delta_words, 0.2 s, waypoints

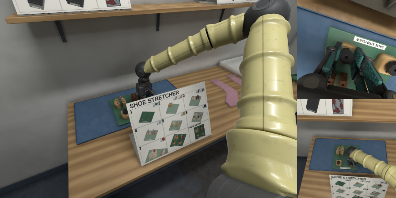R -25 559 635, 0 100 0, -90 0 -43, 31. Base. Head -31 39. Camera 639, 0 63 77, 100 0 0

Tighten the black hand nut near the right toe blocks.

R right 0 cw 24 close 30 B500500500
